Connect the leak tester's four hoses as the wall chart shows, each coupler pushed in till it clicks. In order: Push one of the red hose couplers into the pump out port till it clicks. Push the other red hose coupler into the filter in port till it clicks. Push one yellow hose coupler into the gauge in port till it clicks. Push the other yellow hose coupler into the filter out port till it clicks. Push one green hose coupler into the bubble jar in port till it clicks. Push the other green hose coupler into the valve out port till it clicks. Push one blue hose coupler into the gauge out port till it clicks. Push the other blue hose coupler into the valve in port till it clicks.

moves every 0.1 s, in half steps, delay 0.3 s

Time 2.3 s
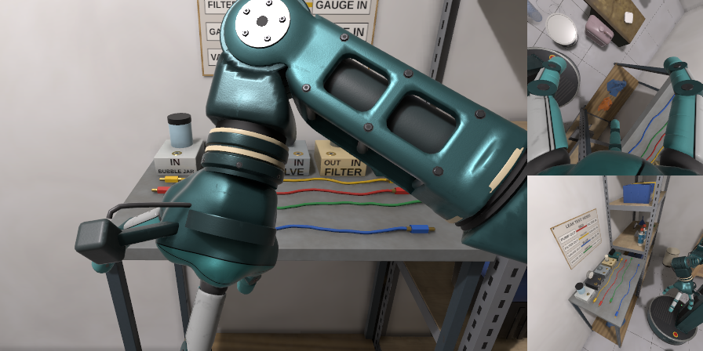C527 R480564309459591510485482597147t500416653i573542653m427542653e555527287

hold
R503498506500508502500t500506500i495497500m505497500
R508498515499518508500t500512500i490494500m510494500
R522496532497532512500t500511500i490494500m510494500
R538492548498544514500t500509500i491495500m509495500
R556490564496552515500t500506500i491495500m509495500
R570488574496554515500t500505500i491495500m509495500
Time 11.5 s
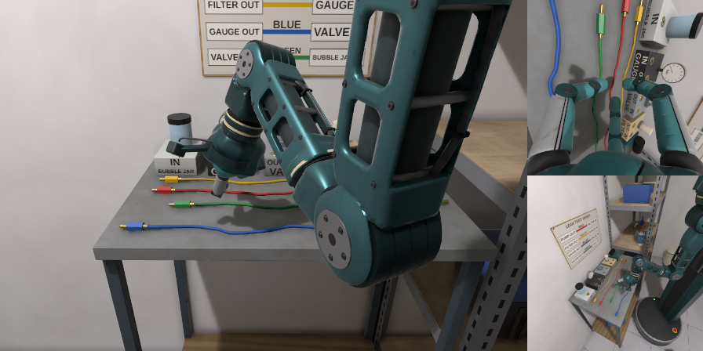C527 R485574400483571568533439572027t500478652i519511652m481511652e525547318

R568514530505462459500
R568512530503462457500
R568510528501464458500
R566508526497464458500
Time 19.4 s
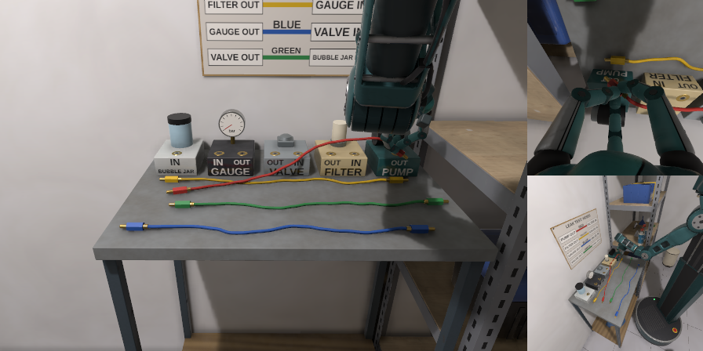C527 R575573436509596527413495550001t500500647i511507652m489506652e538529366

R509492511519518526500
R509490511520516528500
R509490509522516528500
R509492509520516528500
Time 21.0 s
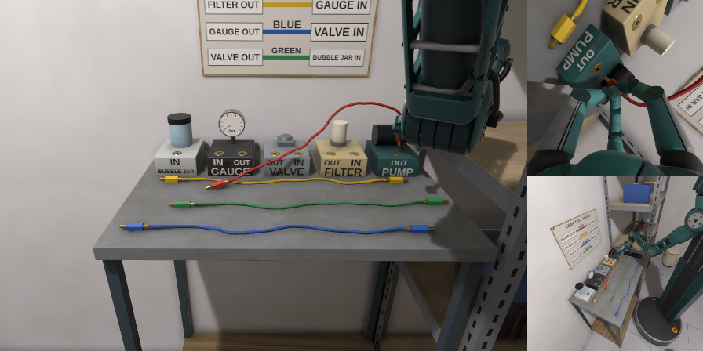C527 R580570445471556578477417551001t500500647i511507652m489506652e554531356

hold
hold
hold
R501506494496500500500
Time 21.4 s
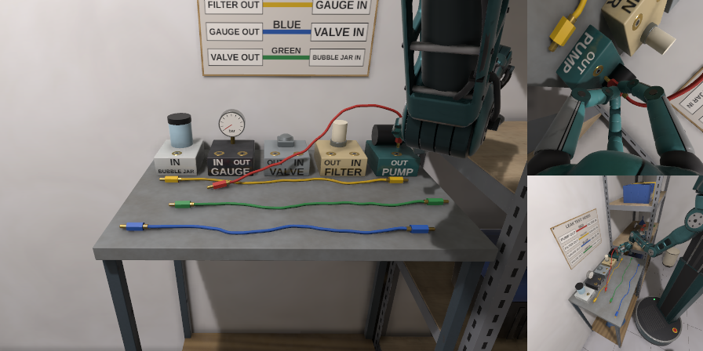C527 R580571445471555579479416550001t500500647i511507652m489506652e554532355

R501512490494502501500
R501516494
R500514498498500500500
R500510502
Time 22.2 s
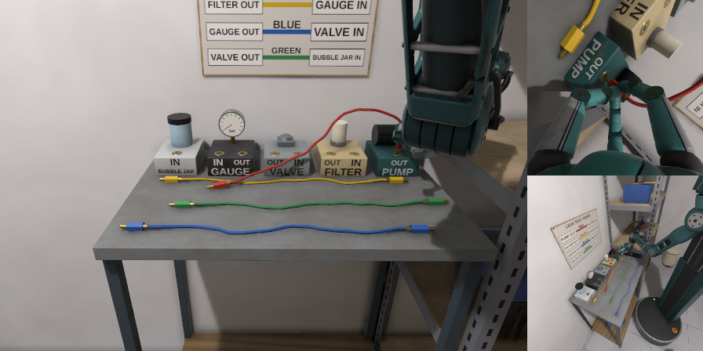C527 R580574444471557577479418553001t500500647i511507652m489506652e555532355

R501504506
hold
R502506500
R502506500
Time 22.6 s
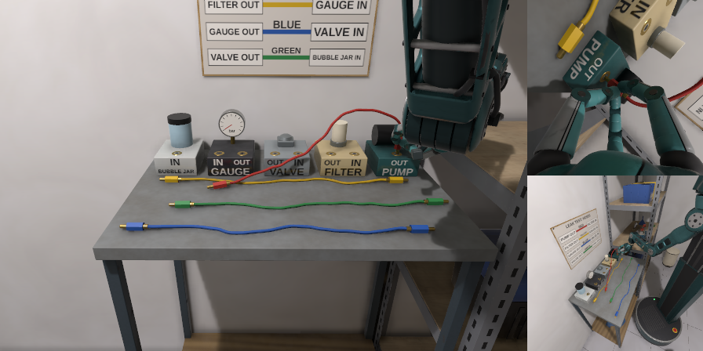C527 R580575445471557577479418553001t500500647i511507652m489506652e555531356

R502506500
hold
R500504500
hold
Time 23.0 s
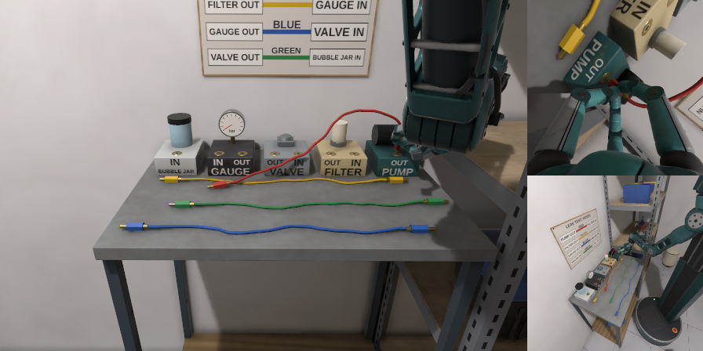C527 R580576445471557577479418553001t500500646i511507652m489506652e555531356

hold
hold
R500510500t500504498i480489487m520489487
R500516500t500502498i482490488m518490488
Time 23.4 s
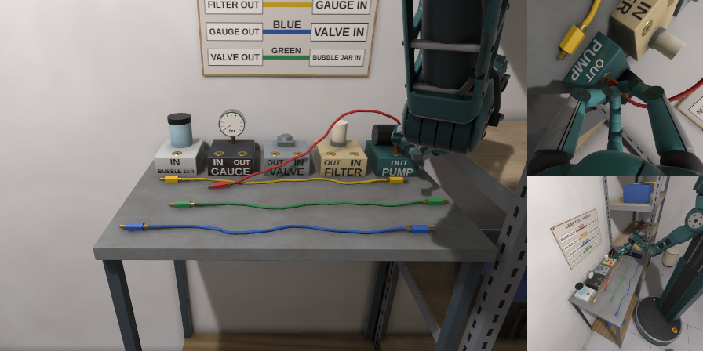C527 R580576445471557577479418553001t500500646i511507652m489506652e555531356

R502518500t500501499i484490489m516491489
R500518500i484491490m516491490
R500510500t500497501i489493493m511494493
R500504500t500489504i497498498m502499498
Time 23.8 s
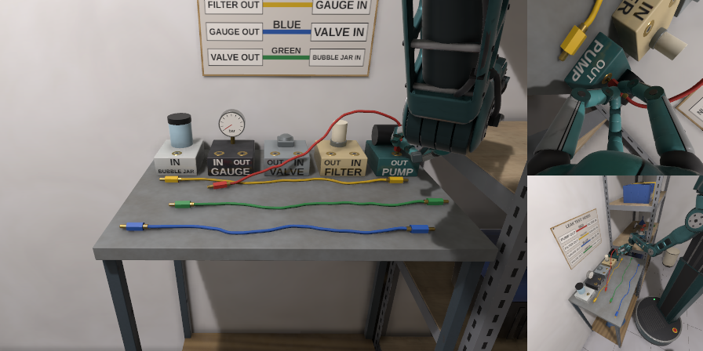C527 R580577445471556577479417552001t500500646i511507652m489506652e555531356

R500502500t500484506i503502501m496502501
R500500500t500486505i504502501m496503501
R500498500i504502501m495503502
R500494500498500498500m498501501
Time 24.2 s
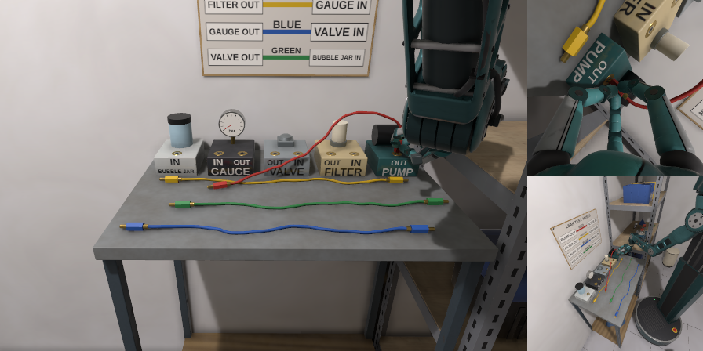C527 R580577445471557577479418553006t500493649i512507652m488507651e555531356

R498488502489500495500i502501500
R497484506479500493500i501500500
R495482509473500491500i499500500
R495482511471500490500
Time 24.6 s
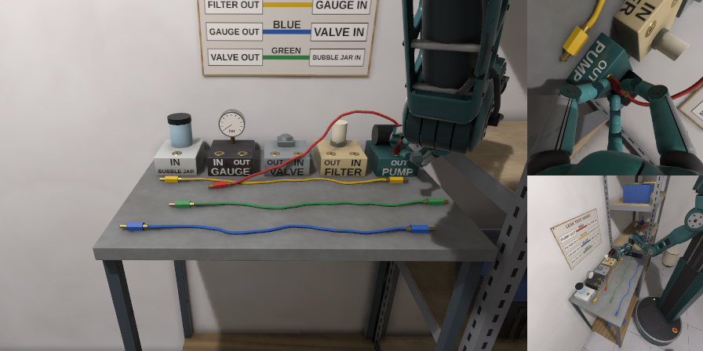C527 R581577445472558576478419554019t500482653i516509653m484509653e555531356

R497484508471502490500
R497484508471502490500
R497486506471500492500
R495488507473500491500
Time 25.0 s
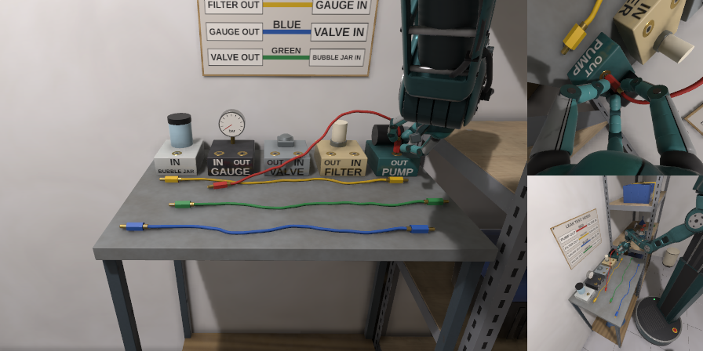C527 R580573446477574563473432569019t500482653i516509653m485509653e555526364

R497494504483500494500
hold
hold
Rt500503500i497498500m503498500
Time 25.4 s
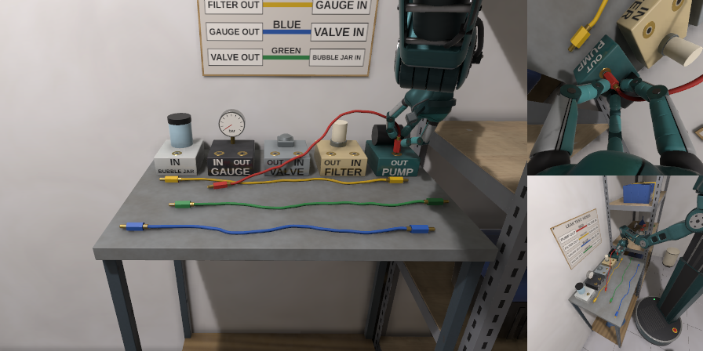C527 R579571447482586548470449581019t500482653i516509653m485509653e555517374

Rt500505500i495497500m505497500
Rt500505500m505497500
R500500500t500505500i495497500m506497500
Rt500501499i494497499m506497499
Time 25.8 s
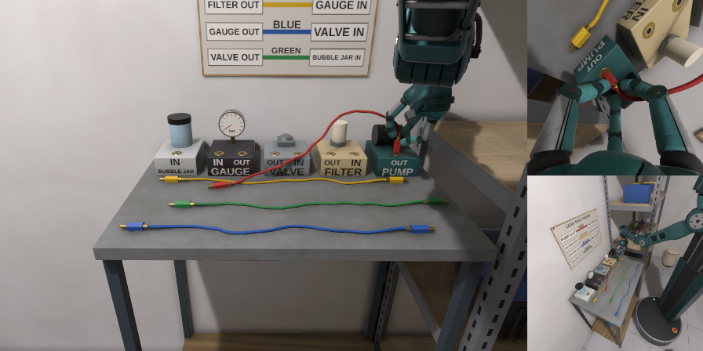C527 R579571447482587547470450581016t500483653i514508653m486508653e555515375

Rt500500499i498499499m506497499
Rm506496499
hold
Rt500502499i494496497m505497497
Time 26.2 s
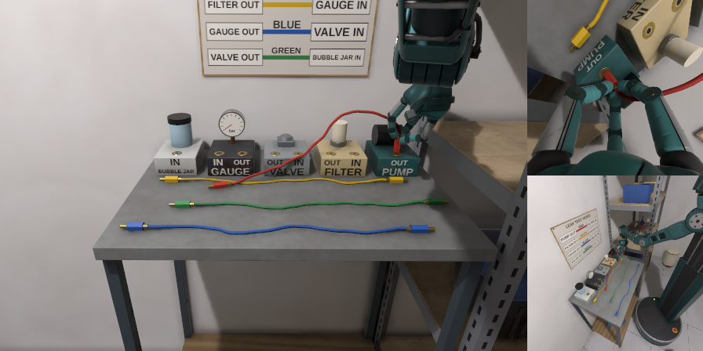C527 R579571447482586547470450581007t500487652i511506654m491505653e555515375

Rt500506498i489493495m509495494
Rt500504498i490494495m508496494
hold
R500502500t500502499i490494495m509495494
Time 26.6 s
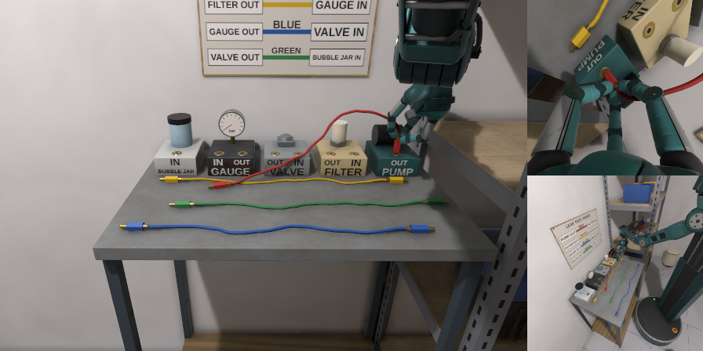C527 R579571447482586547470450581006t500488652i512507653m492504654e555515375

Rm509495495
R500504500
R500506500
R500510498
R502514498
R502520498
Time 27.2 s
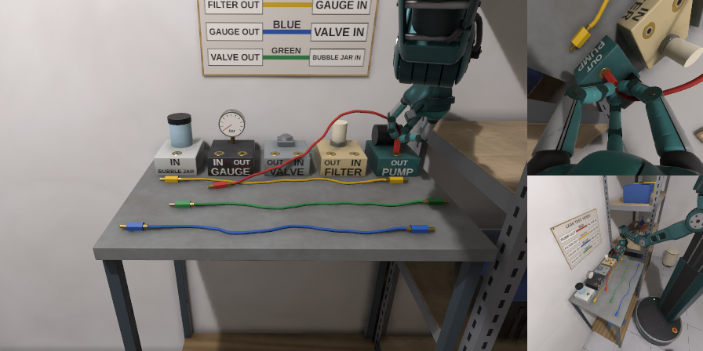C527 R579571447482586547470450581004t500491650i511506653m492504653e555515375

R500524498
R500526498
R498530498i489494495
R498532500t500502500i488493494m511494494
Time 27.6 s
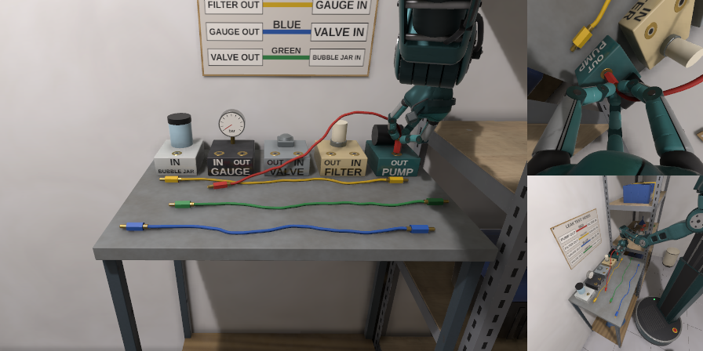C527 R580572447483586548470449580003t500492650i511507653m492504653e555516375

R498530500t500503499i487492493m512493493
R498530498t500503499i485492493m513492492
Rt500504498i484491491m514492491
R496526502i482490490m515491490
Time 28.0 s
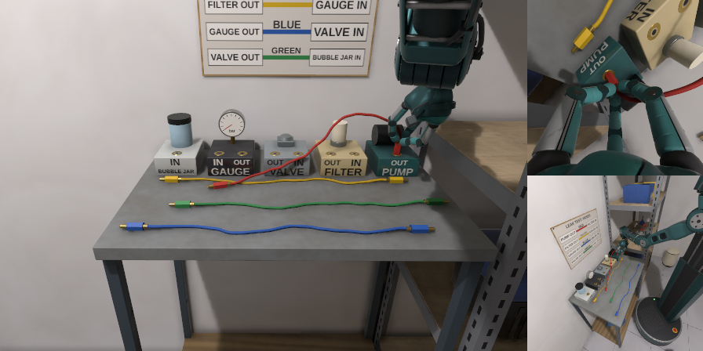C527 R580573447483586548470449580003t500492650i511507653m492505653e555516374

hold
hold
R496512500
R496500500t500497501i488493492m510494493
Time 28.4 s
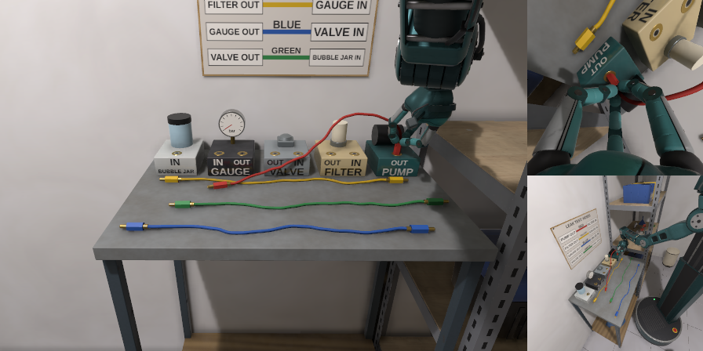C527 R580574446483586548470449580002t500495648i512507654m492505653e555516374

R496492500t500489503i499499497m498501498
R496488500t500484504i506504498m490506499
R498486500t500484504i508504499m489506500
R500488496t500492502m490506501
R503494492506500501500m495503501
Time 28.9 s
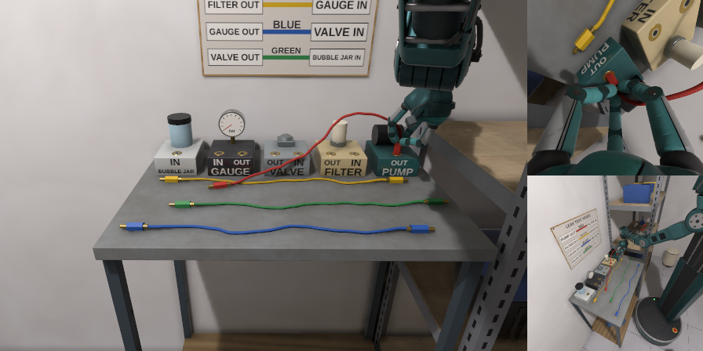C527 R580574446483587547470450581005t500492649i512507653m491505653e555517374

R506496487511500505500m499501500
R511494474519500508500
R511490460528502511500
R496494452525512509500i499500500
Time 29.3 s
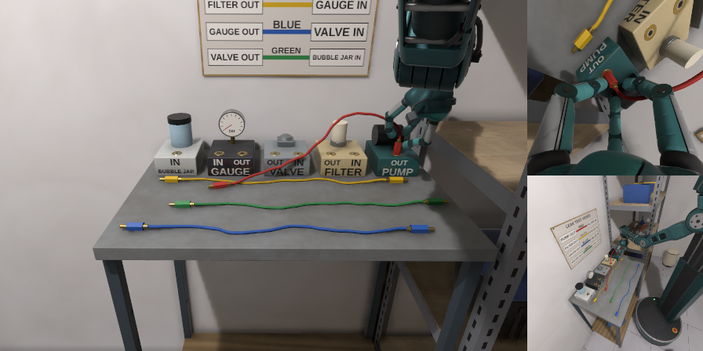C527 R580571446482586548470448580028t500477653i519511652m480511653e555517373

R472498453519522510500
R432512458514532516500
R399526462511540527500
R381532468506542534500
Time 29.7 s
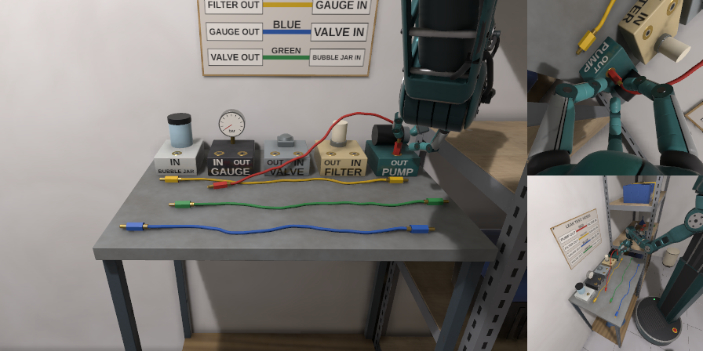C527 R581569439479576562476435572028t500477653i520511652m480511652e554528361

R382530474499540538500
R387524480493536541500
R393522485489534544500
R402518490485534544500
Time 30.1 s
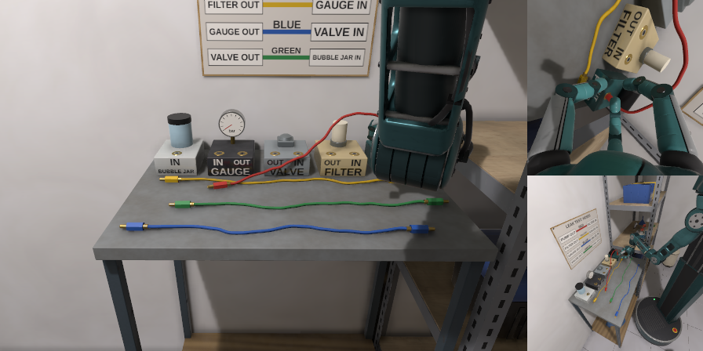C527 R562573431486567573507428569028t500477653i519511652m480511652e542540345

R408514493481532545500
R415512494479530543500
R419510496477530541500
R425506497475530541500
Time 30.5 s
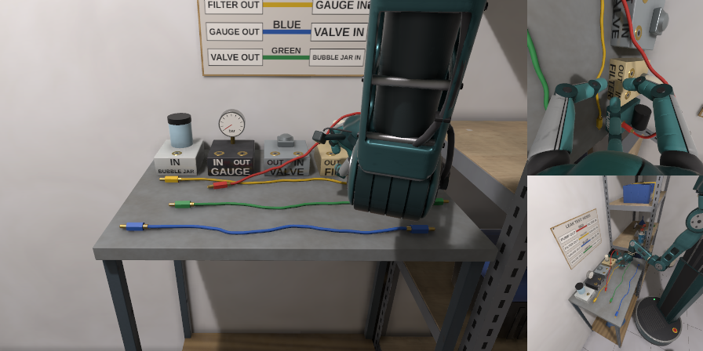C527 R540578427485568571546441566028t500477653i519511652m480511652e534544338

R431504498473530542500
R436504500473530540500
R437504500472530538500
R442500501470530538500
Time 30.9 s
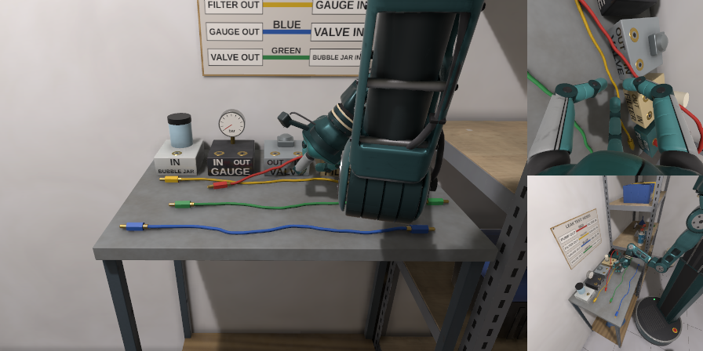C527 R522580426479574563574470560028t500477653i519511652m480511652e531544337

R446500501470530538500t500503500i498499500m502499500
R450500502470530536500t500505500i496498500m504498500
R452500502468530534500t500505500m504498500
R456500503468530534500t500504500i496498500m504498500
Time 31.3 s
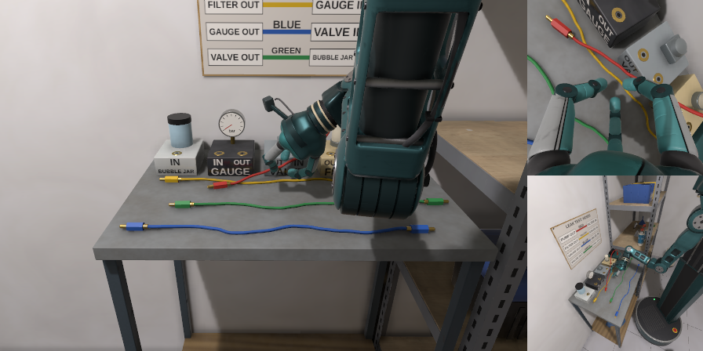C527 R509581426471580553590504543028t500477653i519511652m480511652e530544338

R458500503468530534500t500504498i496498498m504497498
R462500505468530532500t500501500i499499500m502499500
R466502506465532530500
R470504506465532530500
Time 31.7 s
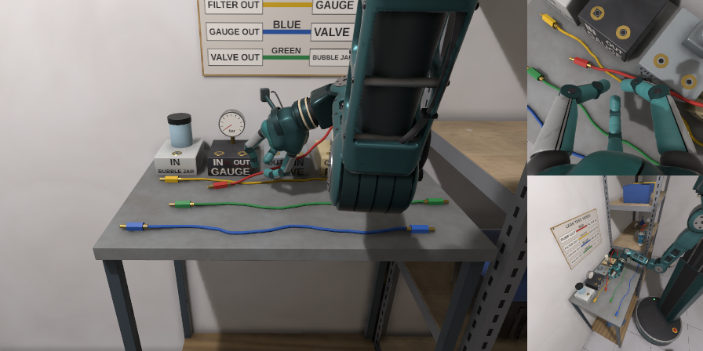C527 R498581426461582541592535518019t500483653i516509652m484509652e529544340

R475506507467530528500
R483512508474524521500
R491518509482516514500
R496530513491508507500
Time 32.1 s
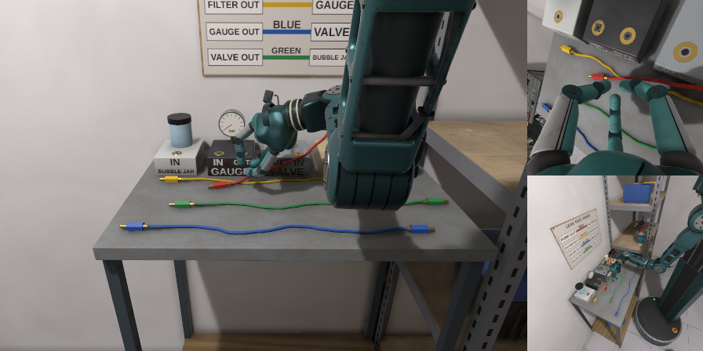C527 R490581427450581531582556486016t500484653i514508652m486508652e528543341

R498540514
R499536510
R500524502
R501514490
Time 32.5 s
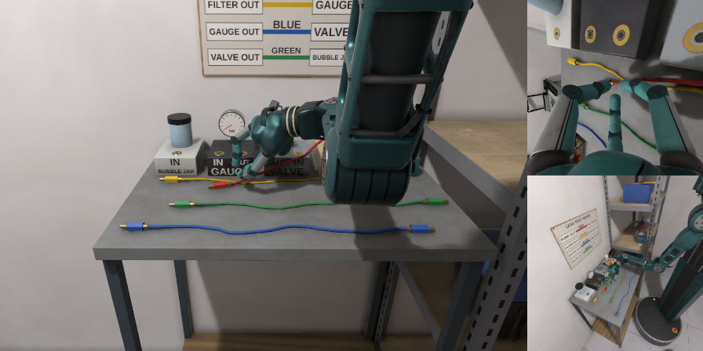C527 R487585429444579525572562467016t500484653i515508652m486508652e528543343

R499508478
R498508468i501501502
R498506468
R499496476i501501502
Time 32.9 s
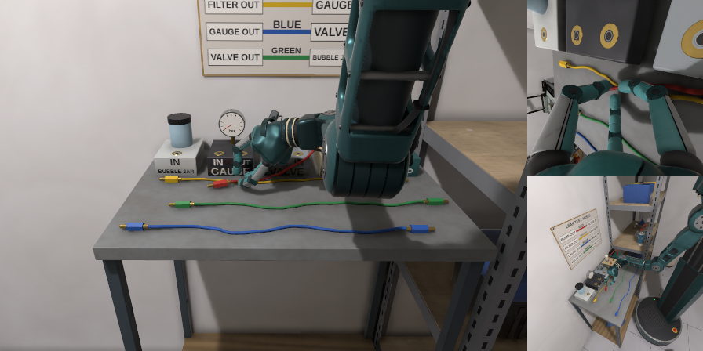C527 R488590430444578526571562467015t500484653i513507651m486508652e528542345

R498480486t500497500i504502501m497501500
R495456495496488499500t500494500i507504501m495503500
R492436499496474497500i506503500
R490432499497460494500i503502499
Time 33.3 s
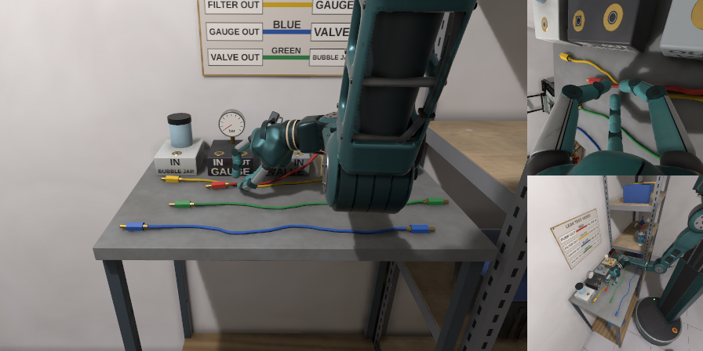C527 R487589425444579526571562467016t500484653i514508653m486508652e528544339

R486440500497450492500i500500499
R486470502497444490500
R486500504499446490500
R488526503501458494500
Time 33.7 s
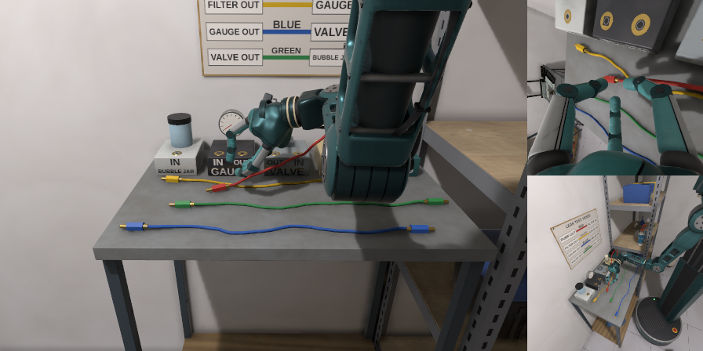C527 R486578424443580515578559479027t500478653i520511653m481511652e528542346

R490538501501472496500
R494528499501484496500
hold
R502502500500500500500
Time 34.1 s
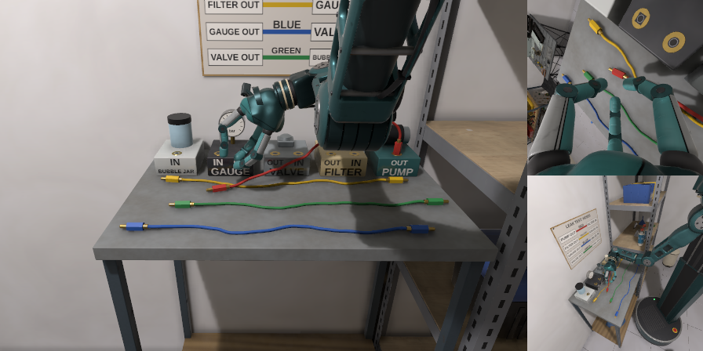C527 R483577424446584494584554508027t500478653i519511653m481511652e527533363

hold
hold
R484516502502498498500
R472534501501494496500
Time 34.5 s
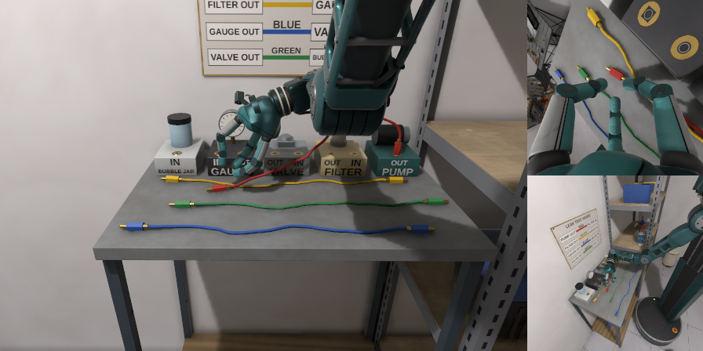C527 R482580424448585491584553515027t500478653i519511653m481511652e527530366

R470538500501494496500
R478532501501494496500
R486528498
R492520499t500503500i497499500m502499500
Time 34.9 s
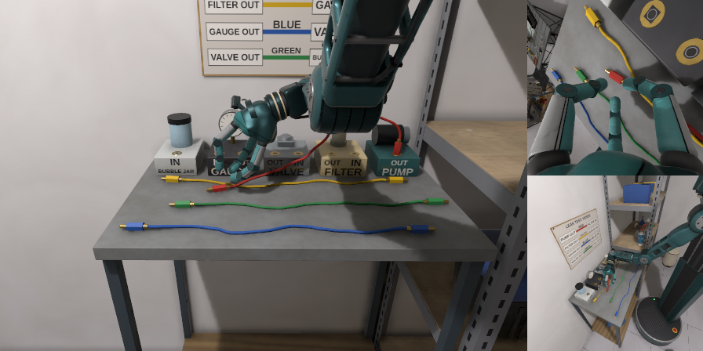C527 R480584424449586490584552516027t500478653i519511653m481511652e525529368

R496512499t500505500i496497500m504497500
R498506500t500505500
Rt500505500i495497500m505497500
R500502502t500505500i495497500m505497500
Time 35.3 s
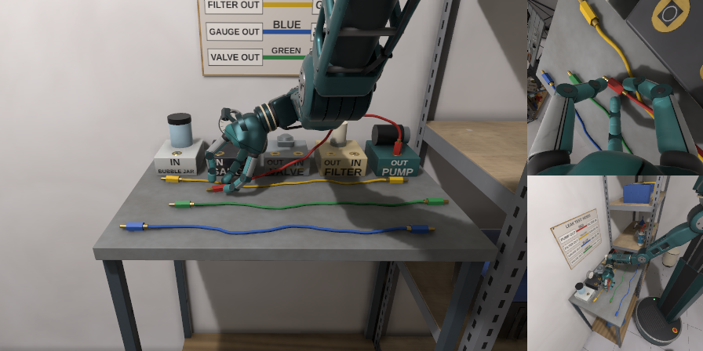C527 R476590424451586489584550519027t500478653i519511653m481511652e523527371

R500502502t500505500i495497500m505497500
R500504500t500505500i500500499m500500499
Rt500505500m500500499
R500506500t500503498i494496497m507496497
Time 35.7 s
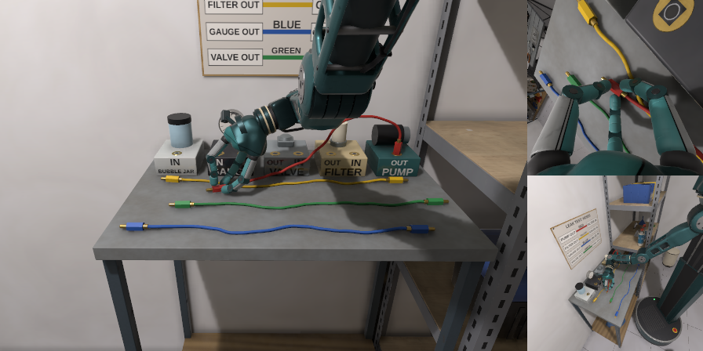C527 R476591424451586490584550519015t500485653i514508653m486508653e523526372

R500504500t500506497i490494496m511494496
R500502500
R500498500t500504498
R500496498m510495495
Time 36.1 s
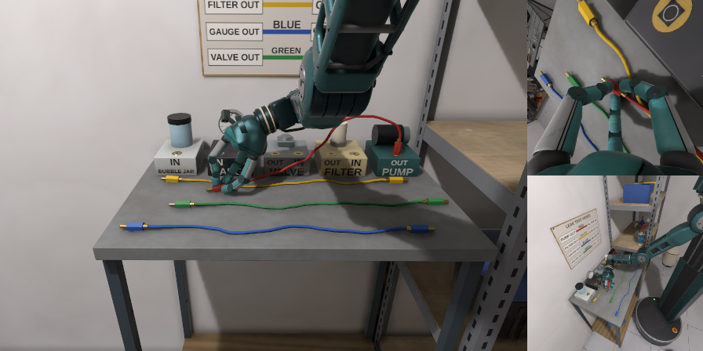C527 R476591424450586490584551519012t500488653i514508652m486508653e523526372

R500494498t500501499m508495495
R500492500t500501499i492495495m508495495
R500492500t500502499i491495495m509495495
R500492500t500502499i490494495m510494495
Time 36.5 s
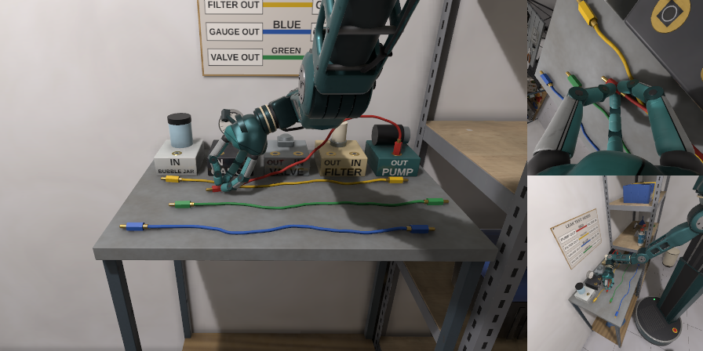C527 R476590424451586490584550519005t500493650i511507652m489507653e523526371

Rt500503499i489493494m511493494
Rt500503499i488493493m512493493
R500500500t500503498i487492492m513492492
Rt500503498i485492491m515492491
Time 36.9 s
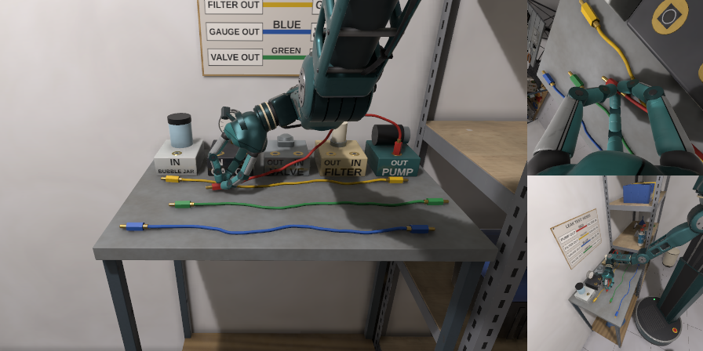C527 R476589424451587490584550519004t500495649i511507652m489507652e523527370

Rt500503498i484491491m516491491
Rt500503498i483490490m517490490
Rt500504498i482490489m518490489
Rt500501500i487492492m513492492
Rt500494503i495497497m505497497
Rt500493503i496498497m504498497
Rt500495502i495497497m505497497
Rt500505497i486492491m514492491
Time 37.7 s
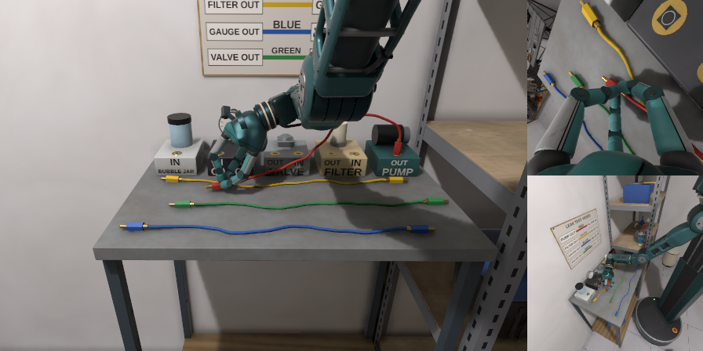C527 R476589424451586490584550519002t500498648i511506653m489506653e523527370

Rt500513492i478487485m523487485
Rt500514492i476486483m524486483
Rt500508495i477487484m523487484
Rt500502499i480488487m520489487
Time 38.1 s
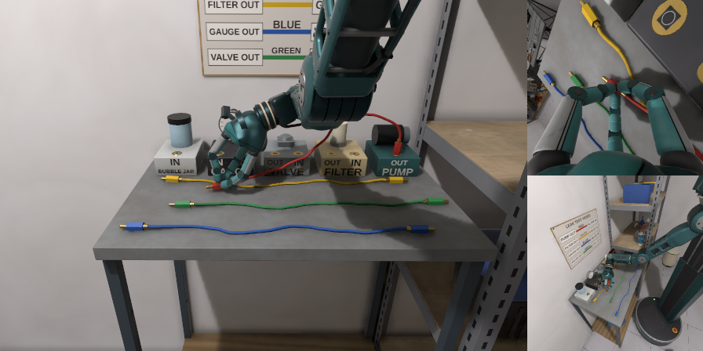C527 R476589424451587490584550519005t500493650i511507652m489507652e523527370

R500494500504498500500t500499500i483490489m517490489
R502482500512494499500
R504476500520490496500
R504476500527486493500t500502499i482489488m518489488
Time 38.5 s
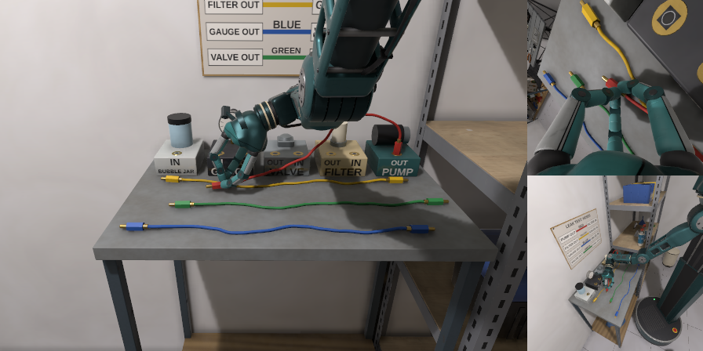C527 R476589424451586490584550519001t500501645i511506652m489506652e523527370

R506482499531482492500t500504498i479488486m521488486
R506488501525486493500t500506496i476486483m524486483
R504494501t500504498i478487485m522487485
Rt500500501i483490489m517490489
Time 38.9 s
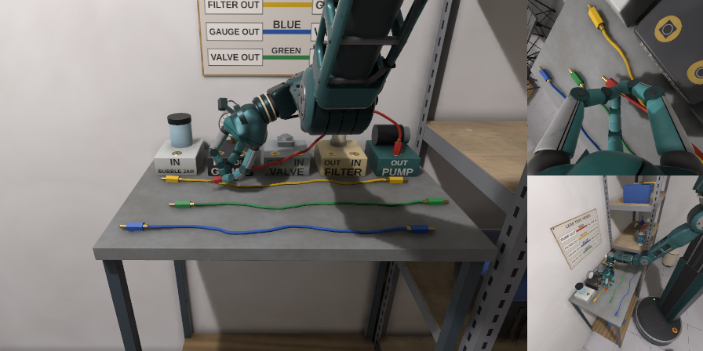C527 R477585424454589498584544531001t500500646i511506652m489506652e523531366

hold
R500500500500500500500
hold
R500496500504498500500
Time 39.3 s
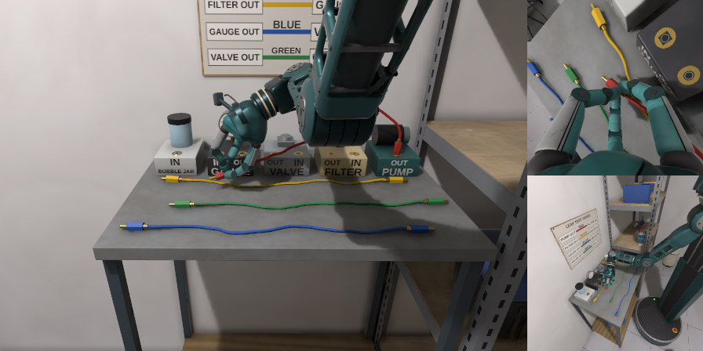C527 R478583424457590506583537541001t500501646i511506652m489506652e522533363

R502490500510496497500
R506484501517492492500
R510482501525490489500
R514484502531486486500
